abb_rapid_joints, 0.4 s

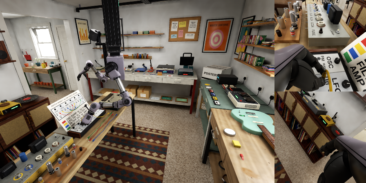R joints 27 25 129 -153 115 -163, 459 -221 1172, 0 0 -100, 100 0 0, 96, tips 15 -12 123, 26 105 124, 5 106 125, -16 106 122, -40 102 103. L joints -30 19 118 -10 -54 108, 361 378 901, 52 -35 -78, -28 -93 24, 0, tips 12 -39 124, 21 -56 126, 5 -45 63, -12 -43 56, -28 -40 51. Torso joints 724. Base. Camera -82 1519 1678, -9 -92 -38, -99 11 -3
T_ROB_R: MoveAbsJ [27.0,24.8,129.1,-152.8,115.2,-163.0], vmax, fine, tool0;
T_ROB_R: g_MoveTo 96.0;
T_ROB_R: Set_thumb [15.0,-12.0,123.1];
T_ROB_R: Set_index [25.9,105.4,124.4];
T_ROB_R: Set_middle [5.0,106.3,125.3];
T_ROB_R: Set_ring [-16.1,106.2,121.7];
T_ROB_R: Set_little [-39.7,102.0,103.2];
T_ROB_L: MoveAbsJ [-29.8,18.8,117.5,-10.2,-54.5,107.7], vmax, fine, tool0;
T_ROB_L: g_MoveTo 0.0;
T_ROB_L: Set_thumb [11.8,-39.4,123.9];
T_ROB_L: Set_index [21.2,-56.0,126.5];
T_ROB_L: Set_middle [5.0,-45.1,63.0];
T_ROB_L: Set_ring [-11.8,-43.3,56.0];
T_ROB_L: Set_little [-27.8,-40.2,50.7];
Set_torso [724.0];
Set_base [0.0,0.0,0.0];

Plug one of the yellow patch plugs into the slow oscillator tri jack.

T_ROB_L: MoveAbsJ [-29.6,18.3,116.1,-10.6,-53.2,107.7], vmax, fine, tool0;
T_ROB_L: Set_thumb [17.0,-51.1,120.0];
T_ROB_L: Set_index [20.1,-44.2,122.2];
T_ROB_L: Set_middle [5.0,-45.1,62.9];
T_ROB_L: Set_ring [-11.7,-43.4,56.0];
T_ROB_L: Set_little [-27.6,-40.2,51.2];
Set_base [-0.1,0.0,0.0];
